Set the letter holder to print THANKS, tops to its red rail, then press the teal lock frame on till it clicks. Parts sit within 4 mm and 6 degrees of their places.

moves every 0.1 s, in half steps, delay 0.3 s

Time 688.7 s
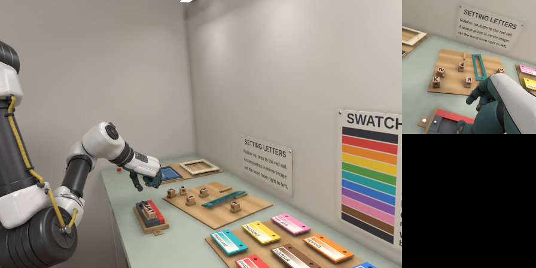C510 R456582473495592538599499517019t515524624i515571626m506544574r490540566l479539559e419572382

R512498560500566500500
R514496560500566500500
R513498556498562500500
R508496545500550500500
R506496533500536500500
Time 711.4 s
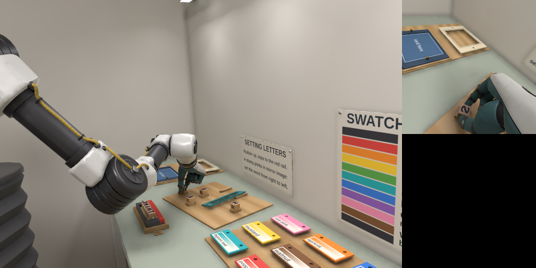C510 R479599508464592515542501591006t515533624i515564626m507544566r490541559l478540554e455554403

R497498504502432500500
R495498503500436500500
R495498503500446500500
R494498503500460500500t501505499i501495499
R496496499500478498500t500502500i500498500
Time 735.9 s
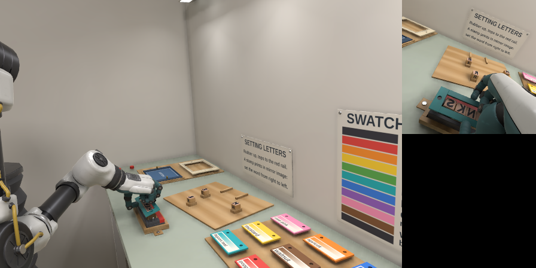C510 R453597469506593535591481536024t516520606i517573608m506544568r490542560l479540554e410570366

R503502505508500503500
R505500507501500506500
R505500507494500517500
R503498505488500527500
R501500504486500532500
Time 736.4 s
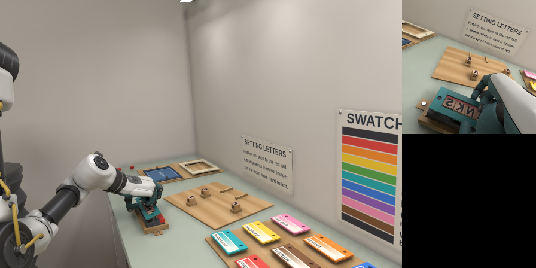C510 R453598469504592540592481535024t516520606i517573608m506544568r490542560l479540554e413569363

R499500504488500529500
R496500501491500519500
R494500499495500509500
hold
hold
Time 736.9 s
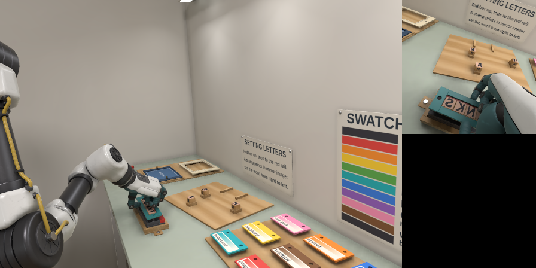C510 R453599470484593532593504536025t516520606i517573608m506544568r490542560l479540554e426567366

Rl500500501
hold
hold
hold
hold
R497498504
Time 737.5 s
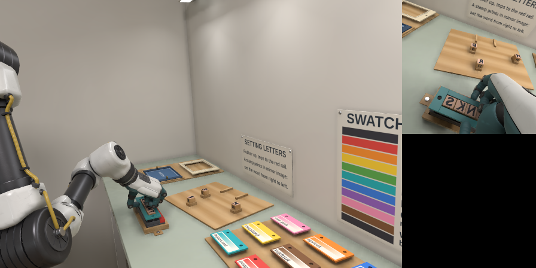C510 R453599469482593531593507536025t516520606i517573608m506544568r490542560l478540555e426567367

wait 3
R500500502498498500500
R500504502
R500506502498498500500
R498504502i500498500
Rt500501500i500499500
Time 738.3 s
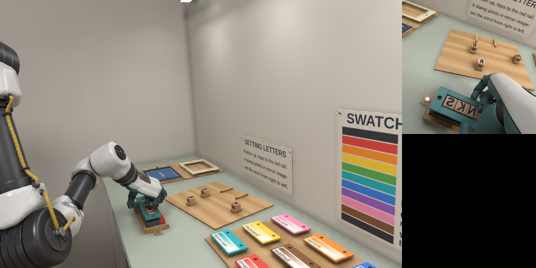C510 R453599470482594530593507536025t516520606i517573608m506544568r490542560l478540555e427567367

Rt499499500i500501500
Rt498497501i500503500
Rt499495503i500505500
Rt500497501i499505501m500500501r500500501l500500501
Rm500499504r500499503l500500502
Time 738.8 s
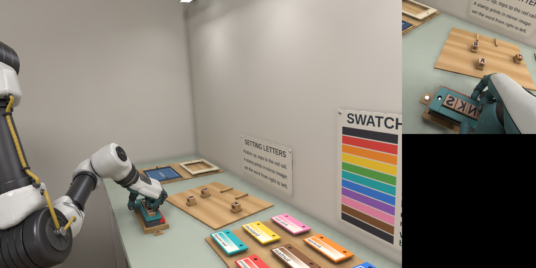C510 R453600470481594530593507537026t516519607i516574608m506544568r490542560l478540555e426567367

Rt500499500m500499505r500498503l501499503
Rt500499500m500500504r500498503
Rm500500503r500500502l500500502
Rr500500502l500500502
hold
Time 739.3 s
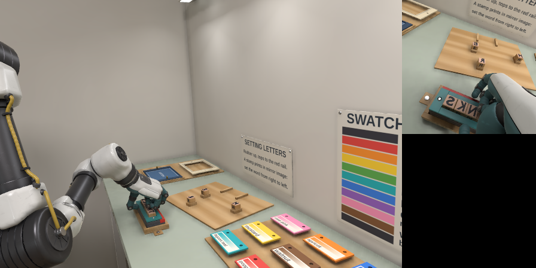C510 R453600470481594530593507537032t516515608i516579609m506543572r490540563l479539557e426567367

R498496500r500500501
R498484500
R500470498
R506456487507498495500
R510456473512496489500
R507468475
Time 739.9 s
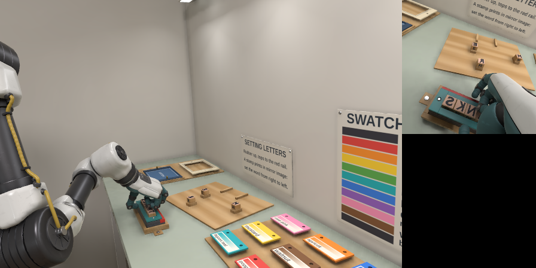C510 R453598469481594530593507537032t516514608i516579609m506543574r490540566l479539560e428566367

R502484488505498497500
hold
hold
hold
hold
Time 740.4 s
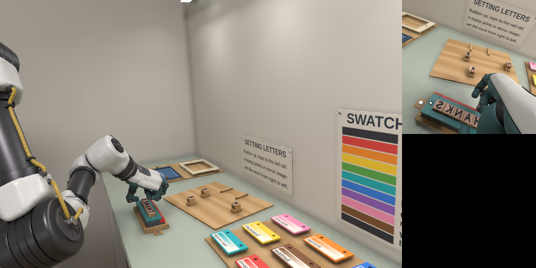C510 R455592465485593535592500539032t516514608i516579609m506543574r490540566l479539560e435561359

Rt500500501i500501502
R498498502t501496508i499506509
Rt501487514i499516514
Rt502479514i500520512
Rt499479507i501515506
Rt499488501i501509500
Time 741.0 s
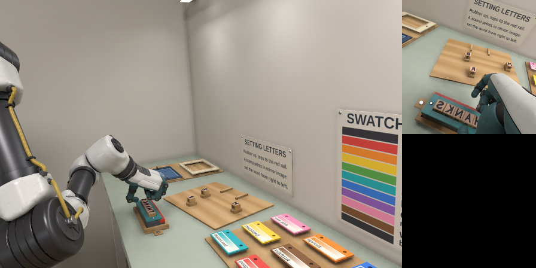C510 R455592465485593535592500539042t517509616i514588619m506543574r490540566l479539560e435561359

Rt498494498
Rt499498499
hold
Rt500510501i500495501
Rt500517501i500488501
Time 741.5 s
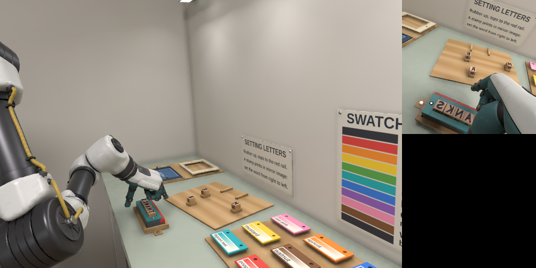C510 R455592465485593535592500539070t515489623i515604624m506543574r490540566l479539560e435561360

Rt500516501i500488500
Rt500513500
Rt500514500i500491499
Rt500514500i500487500
Rt500512500i500486500
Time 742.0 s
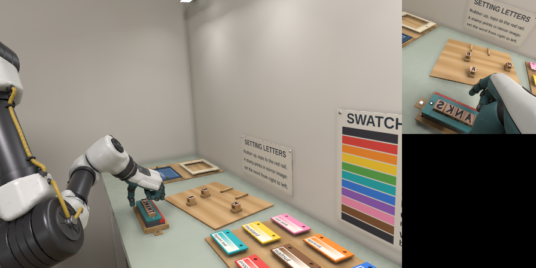C510 R455592465485593535592500539046t515506624i515590625m506543574r490540566l479539560e435561360

Rt500509500i500487500
Rt500508500i500488500
Rt500508500i500489500
Rt500502499i500495499
Rt502523493i503477492m500500498r500500498l500500498
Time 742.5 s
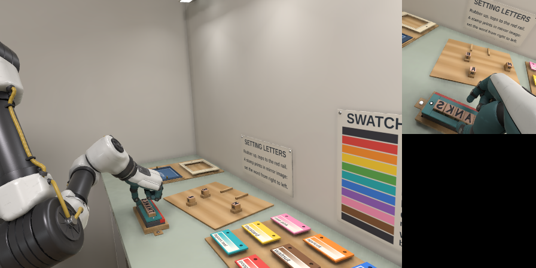C510 R455592465485593535592500539019t515524624i515571625m506543574r490540566l479539560e435561360

Rt500503500i500497500m499500500r500500501l501500500
Rm500500501r500500501
Rt500505499i500497500m500500501r500500501l501500500
Rt503529487i505472486m500500497r500500497l500500498
Rt499496501i499504501m499500500r499500500l499500500
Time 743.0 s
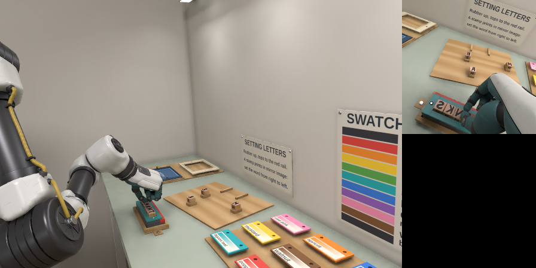C510 R455592465485593535592500539002t516534623i516559624m506543574r490540566l479539559e435561360

Rm500500501r500500501l500500501
Ri498512503
hold
hold
hold
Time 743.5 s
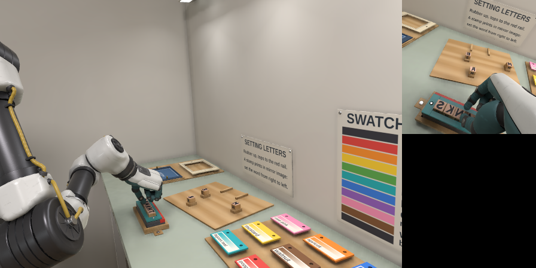C510 R455592465485593535592500539006t515532624i515561625m506543574r490540566l479539560e435561360

R498500502t500497500i499503500
R498502502500500498500
R498506502
R498510502
R498514502
R498516502
